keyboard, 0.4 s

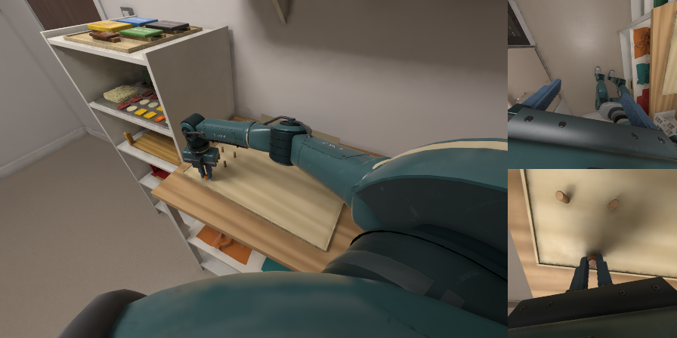R -175 533 492, 0 100 0, 98 0 -20, 15. L -413 72 0, 0 100 0, 83 0 56, 110. Base. Head -34 46. Camera 565, 0 72 70, 100 0 0

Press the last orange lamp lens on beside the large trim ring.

R> d20 r72 s5 x7
